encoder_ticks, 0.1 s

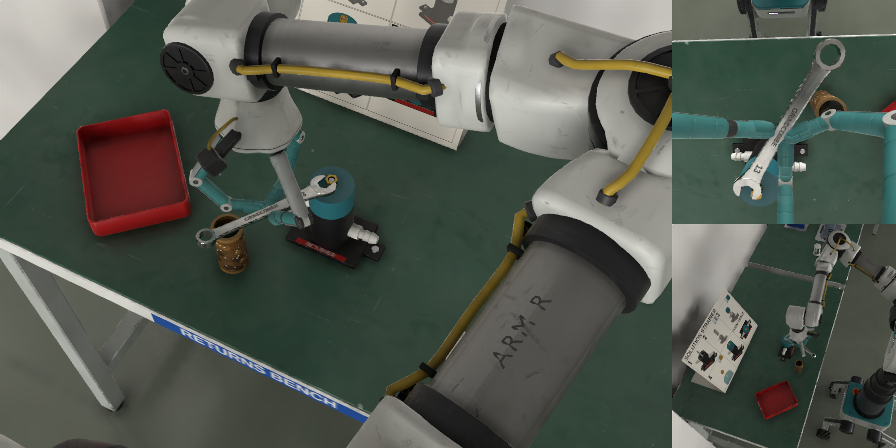R joints 113 19 -103 117 109 -79 34, 444 40 116, -11 -6 -99, 51 86 -10, 6, tips 0 -16 166, 5 4 165, -4 4 165. Torso joints 290. Base. Camera 39 -253 845, 50 26 -83, 45 -89 0
3337,2259,878,3378,3291,1146,2439,6,0,-16,166,5,4,165,-4,4,165,290,0,0,2048

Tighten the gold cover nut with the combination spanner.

3322,2246,871,3374,3273,1158,2443,10,0,5,152,-7,-10,156,10,-13,153,290,0,0,2048
